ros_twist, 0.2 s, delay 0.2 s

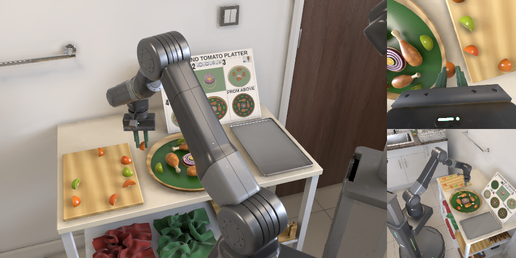R 594 -299 69, 0 0 -100, 87 50 0, 20. Base. Camera -109 560 866, 41 -72 -56, -87 -49 -1

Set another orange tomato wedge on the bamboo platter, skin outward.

twist: {linear: {x: -0.064, y: -0.037, z: -0.040}, angular: {x: -0.01, y: 0.03, z: -0.25}}
gripper: {position: 0.017}
cmd_vel: {linear: {x: 0.000, y: 0.000}, angular: {z: 0.00}}
